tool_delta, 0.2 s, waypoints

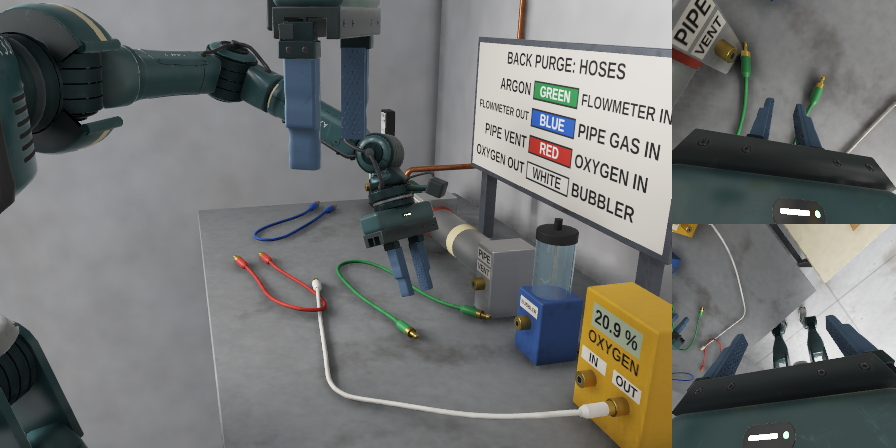R -3 87 485, 0 100 0, -30 0 -95, 110. L 120 389 899, 25 91 -34, -81 0 -59, 28. Base. Camera 1288, 0 31 95, 100 0 0

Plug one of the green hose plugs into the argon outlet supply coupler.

B500500500
